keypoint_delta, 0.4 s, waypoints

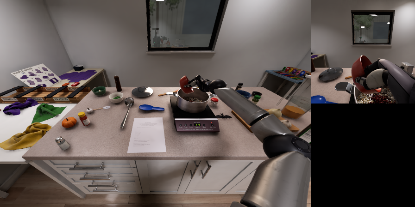R 190 290 598, -69 59 42, 37 -22 90, 0, tips 15 33 104, 17 44 106, 6 41 103, -10 38 101. Base. Head -19 35. Camera 1466, 0 58 81, 100 0 0

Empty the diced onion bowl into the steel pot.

R536523504458431492463438501t500539473i497474485m497492495r501496498 B500500500
